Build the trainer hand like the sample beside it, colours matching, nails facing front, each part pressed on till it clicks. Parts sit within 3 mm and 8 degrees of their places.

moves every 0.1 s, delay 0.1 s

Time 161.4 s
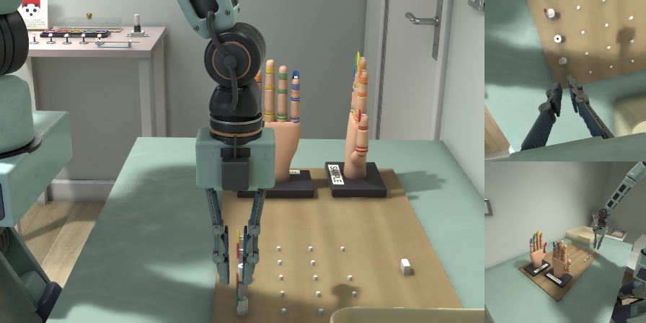C521 R499622459499600500600501499017e453478467

R500506501
R500511500
R500514500
R500512500
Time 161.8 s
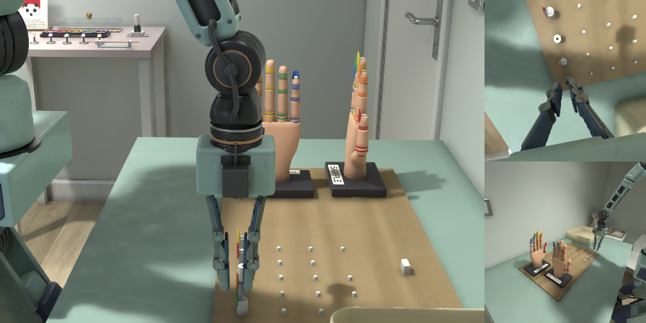C521 R499625459499600500600501499017e455479467

R500508500500500500483
R500505500
hold
hold
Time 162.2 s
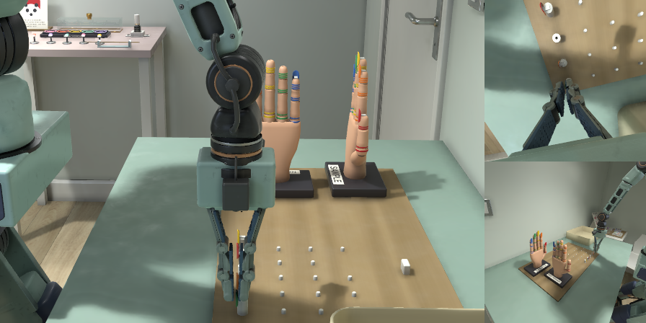C521 R499629459499600500600501499006e458481466

R500500500
hold
hold
R500493500
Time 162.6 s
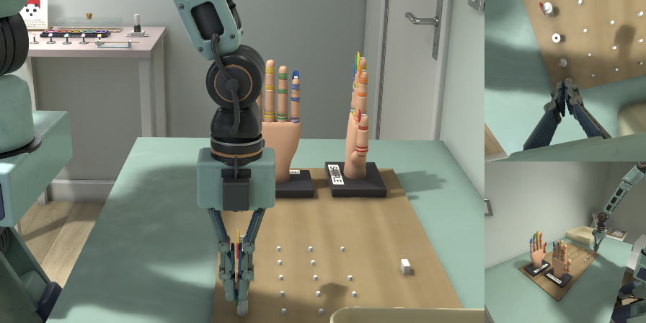C521 R499629459499600500600501499002e458481466

R500483501
R500472505500502500500
R501465511500505500500
R504461522500509500500
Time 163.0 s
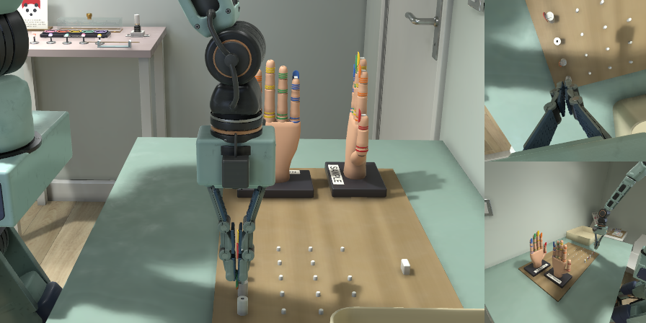C521 R499622460500600500600501498002e453478468

R506461532500512501500
R507465538500515501500
R507467542501517500500
R508470544501518500500
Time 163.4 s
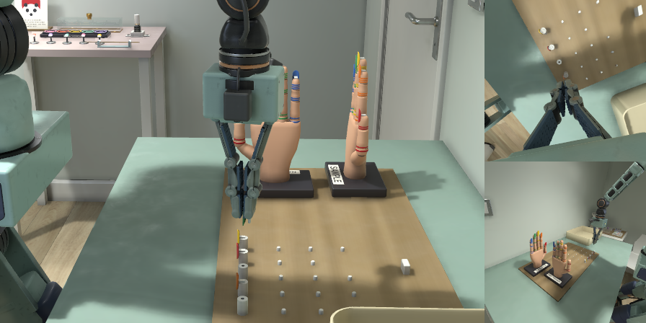C521 R501605472499600499598501480002e443471479

R508472545501518500500
R508474545501519501500
R508475545501519500500
R508478545500518500500
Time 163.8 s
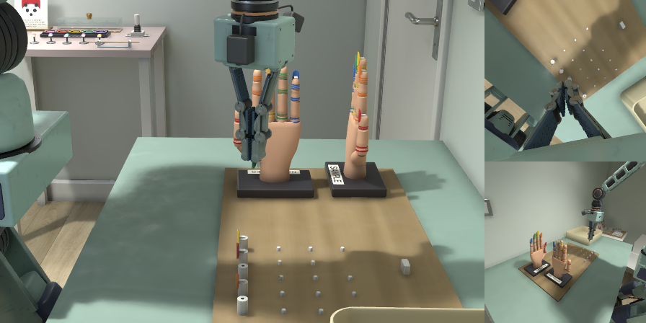C521 R506591494499600500587500451002e437468487

R508478545500518500500
R509479545501519500500
R508480545501519500500
R508481545501518500500
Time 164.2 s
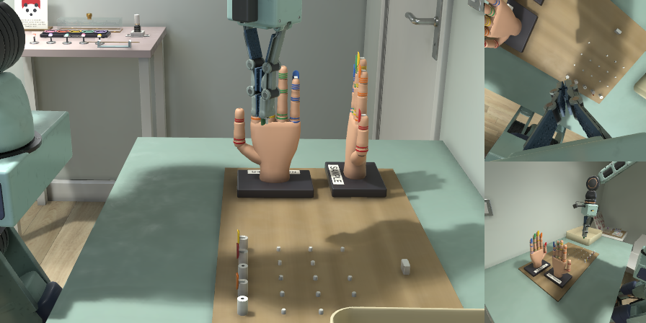C521 R509581514499600499570500429002e436468492

R508482545501518500500
R508483544501519500500
R508483544500519500500
R508483545500519500500
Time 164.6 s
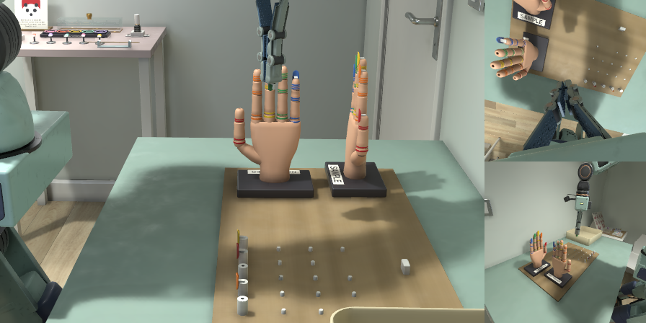C521 R513574531500600499551500414002e440469496

R508484545500518500500
R508485544501518500500
R508486543501518500500
R507488540501517500500
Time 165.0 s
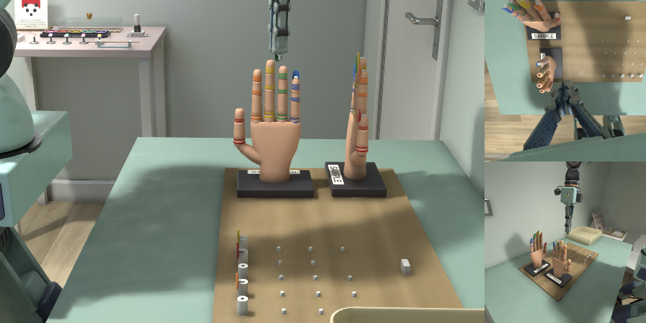C521 R517566553499600499521499402002e448472503

R506490535500515500500
R504494526500511499500
R503498518501507499500
R502499509
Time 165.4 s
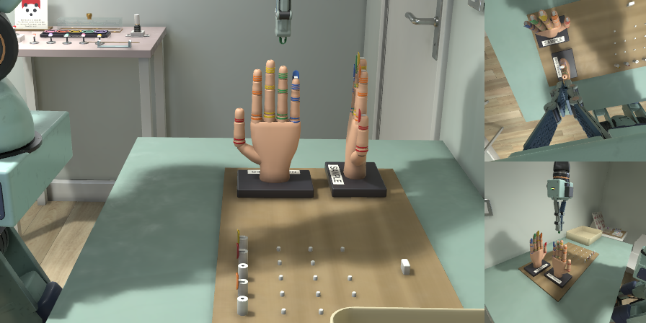C521 R519563567499600499502499400002e454477511

hold
R500500500500500500500
hold
R500502500
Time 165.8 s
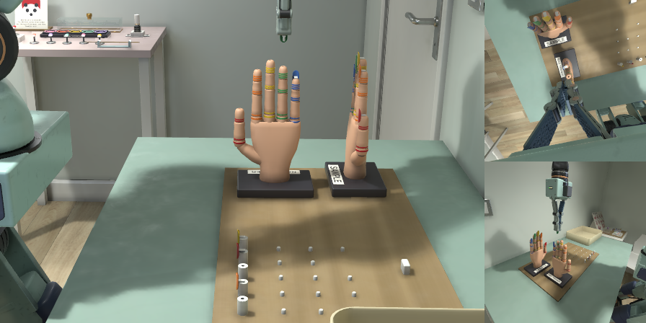C521 R520562568500600499500499400002e454477512

R500510499
R500518499
R500520500
R500517500
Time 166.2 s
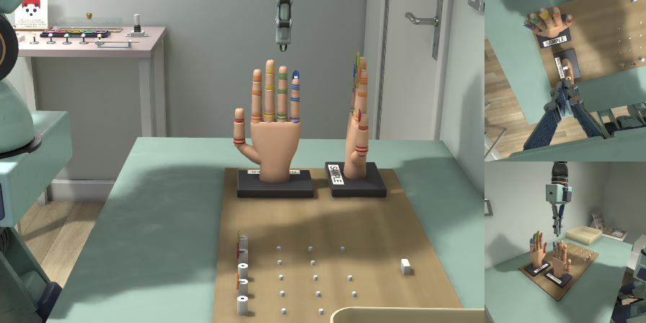C521 R520568568499600499500499400002e455478512

R500513500
R500510500
R500507500
R500505500
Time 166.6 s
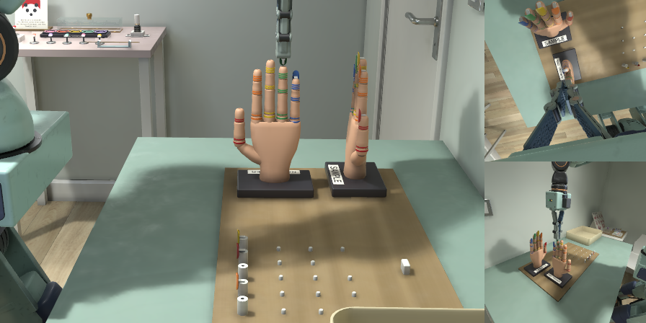C521 R520573568499600499500499400002e456479513

R500504500
R500504500
hold
hold
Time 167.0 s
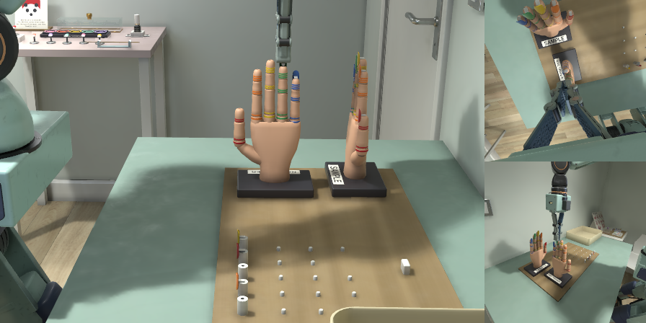C521 R520575568500600499500499400002e457479513

hold
R500503500
R500507500
R500510500
R500513500
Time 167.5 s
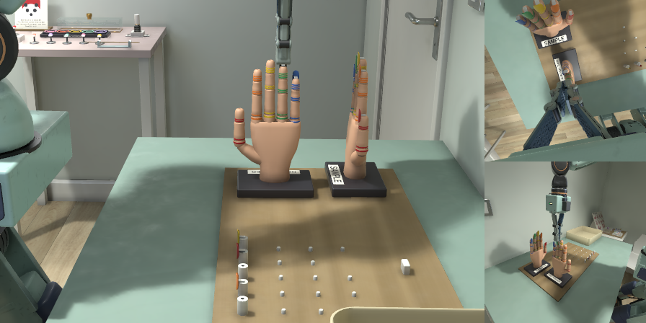C521 R520576568500600499500499400002e457479513

R500513500
hold
R500509499
R500504499
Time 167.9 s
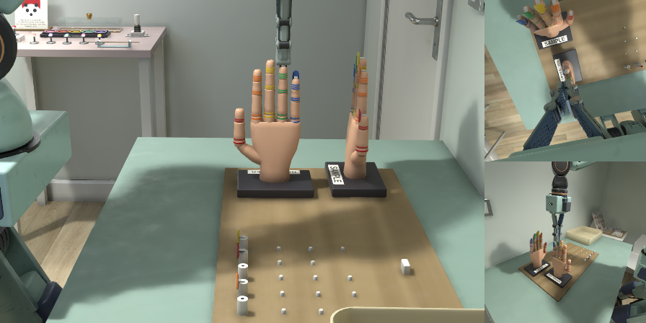C521 R520576568501600499500499400002e457479513

R500501499
R500498500
hold
R500498500
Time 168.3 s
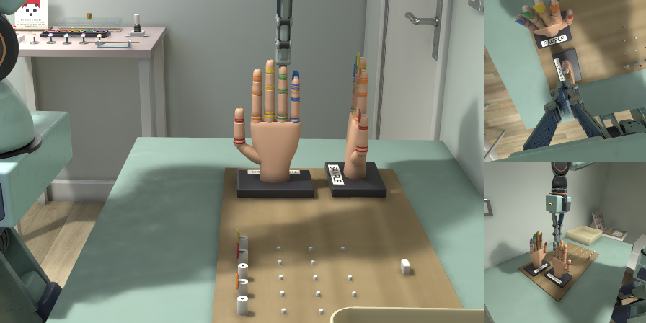C521 R520576568499600499500499400002e457479513

hold
hold
hold
R500499500500500500510
R500500500500500500508
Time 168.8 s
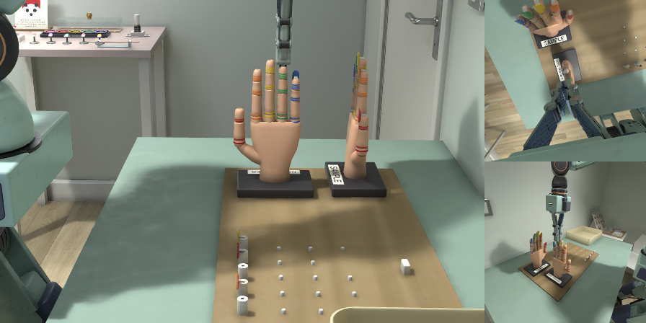C521 R520576568499600499500499400002e457479513

hold
hold
R500499500
R500493500
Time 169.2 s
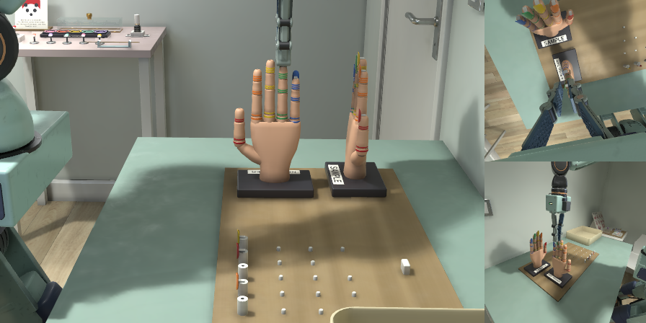C521 R520576568500600499500499400014e457479513

R499485500
R498482496500498501500
R497483492500495501503
R496491486500490500500
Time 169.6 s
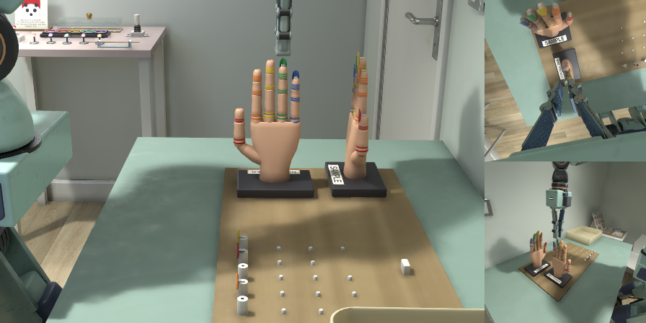C521 R519570567499600499501499400014e456478512

R494500481500486500500
R494508476500484500500
R493513475500483500500
R492516474500482500500
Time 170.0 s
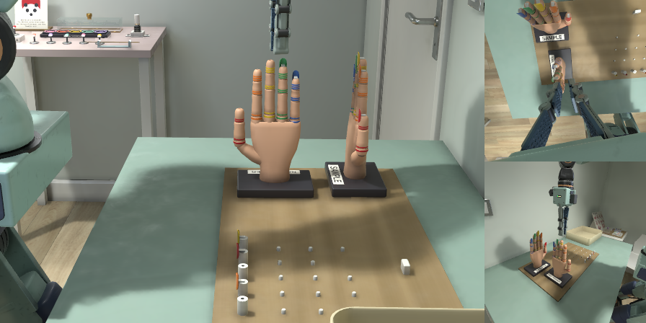C521 R517569560499600499520500402017e452475507

R492518474500482500500
R493519474500482500500
R492521474499482500500
R492522474499482500500
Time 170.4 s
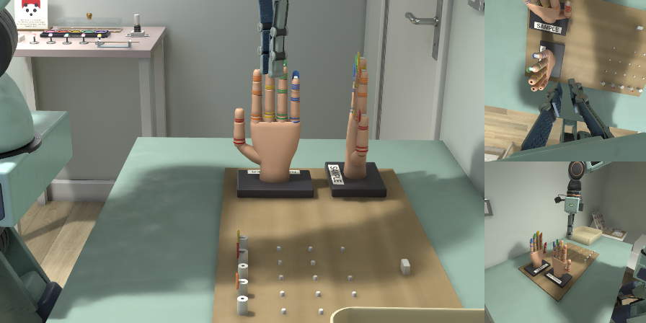C521 R513577548499600500546500411017e448472502

R492523474500482500500
R493523474500482500500
R492523474500481500500
R492524474500481501500
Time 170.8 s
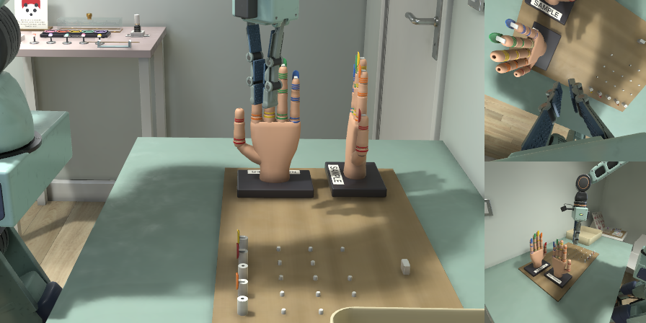C521 R510586538499600500566500425017e446471498

R492525474500482500500
R493526474500482500500
R492526474500482500500
R492526474500482500500
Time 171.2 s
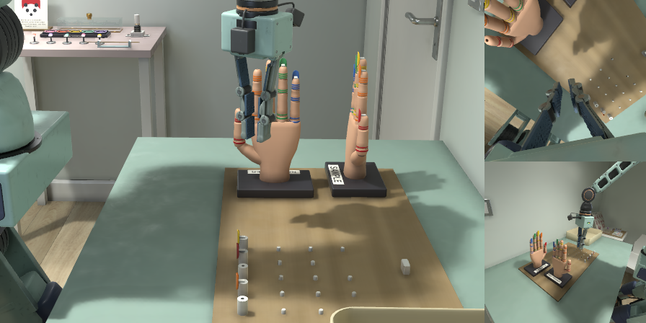C521 R506598526499600500586501449017e447471494

R492527474499482500500
R492528474499482500500
R493527475500482500500
R493525477500484500500
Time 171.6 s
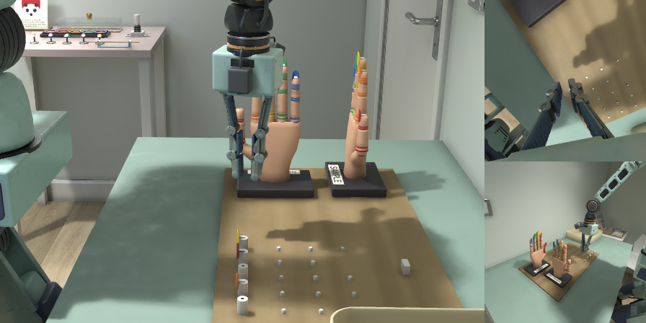C521 R503610514499600500597501475017e452473489

R494523480500486499500
R495519485500489499500
R497513489500493500500
R499507494
